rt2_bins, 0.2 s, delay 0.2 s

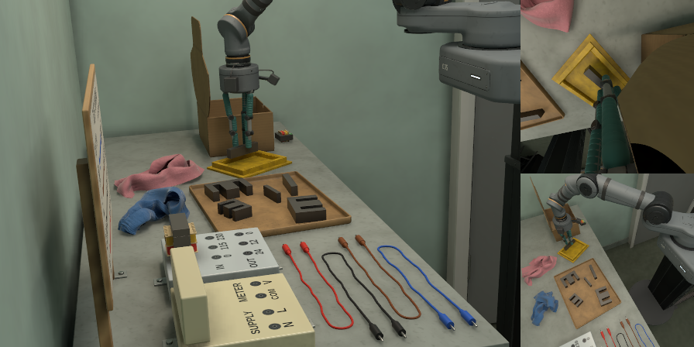R 518 -443 61, 0 0 -100, 52 -86 0, 25. Camera 809 1336 537, -17 -94 -30, -98 20 -5

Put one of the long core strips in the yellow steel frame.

0 128 127 124 129 127 130 227
